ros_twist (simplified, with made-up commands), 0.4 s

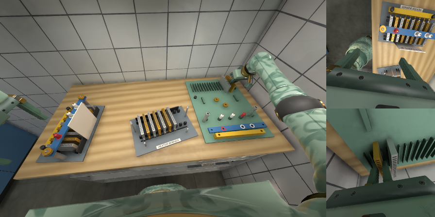R 670 -503 61, 43 0 -90, 0 100 0, 11. L 301 343 248, 1 0 -100, 98 -18 1, 110. Base. Camera 152 -7 516, 61 -6 -79, -10 -100 0

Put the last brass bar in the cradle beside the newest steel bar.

right_twist: {linear: {x: -0.001, y: 0.001, z: 0.012}, angular: {x: 0.00, y: 0.00, z: 0.00}}
right_gripper: {position: 0.000}
left_twist: {linear: {x: 0.000, y: 0.000, z: 0.000}, angular: {x: 0.00, y: 0.00, z: 0.00}}
left_gripper: {position: 0.110}
cmd_vel: {linear: {x: 0.000, y: 0.000}, angular: {z: 0.000}}
